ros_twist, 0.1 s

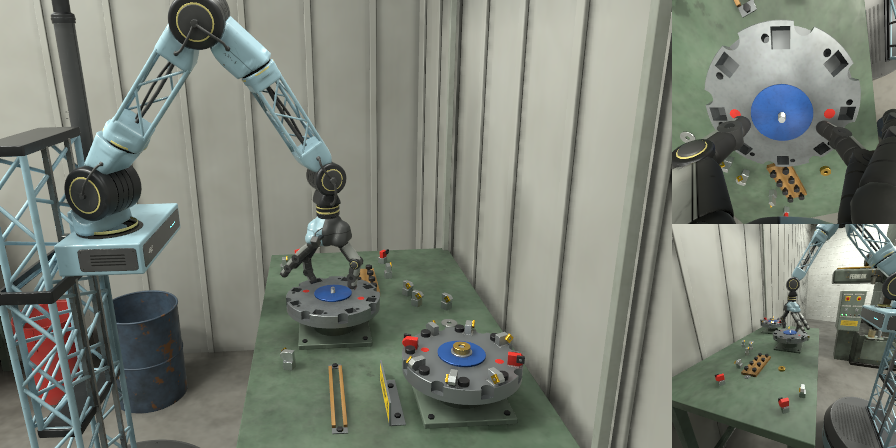R 622 -2 1002, 2 2 -100, -91 41 -1, 90, tips 0 -58 176, 30 124 157, 0 55 178, -30 125 157. Base. Camera 631 -1371 1595, 0 95 -31, 100 -1 -3

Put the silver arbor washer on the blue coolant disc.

twist: {linear: {x: 0.164, y: 0.009, z: 0.091}, angular: {x: -0.01, y: 0.04, z: 0.05}}
gripper: {position: 0.074}
thumb: {thumb_x: 0.000, thumb_y: 0.030, thumb_z: 0.000}
index: {index_x: 0.000, index_y: 0.000, index_z: 0.000}
middle: {middle_x: 0.000, middle_y: -0.038, middle_z: 0.000}
ring: {ring_x: 0.000, ring_y: 0.000, ring_z: 0.000}
cmd_vel: {linear: {x: 0.000, y: 0.000}, angular: {z: 0.00}}
